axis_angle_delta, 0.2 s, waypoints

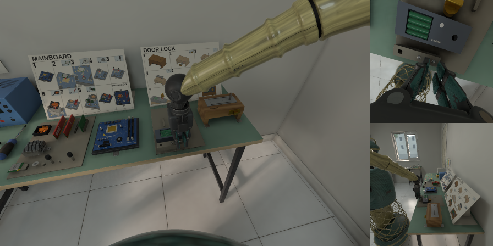R 550 96 858, -1 -1 -100, 38 -92 0, 19. Camera 132 13 1343, 73 12 -68, 16 -99 0

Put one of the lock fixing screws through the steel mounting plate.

position: 0.0 0.0 -1.1; rotation: 0.36 0.03 0.93 0.2
